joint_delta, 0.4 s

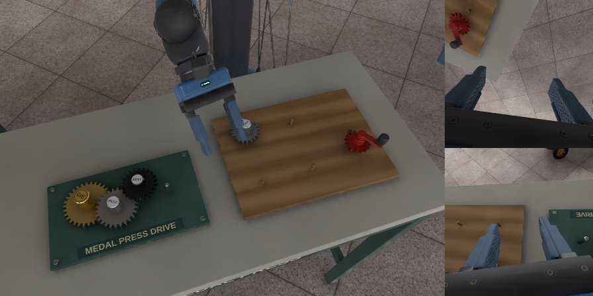R joints 14 -1 95 22 -48 150, 590 -276 122, 76 10 -64, 14 -99 1, 58. L joints -4 26 89 0 -107 19, 606 179 216, 14 -1 -99, -25 97 -5, 94. Torso joints 832. Camera 908 -384 637, -50 17 -85, 33 94 -1

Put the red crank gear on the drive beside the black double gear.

R388516482500504503500
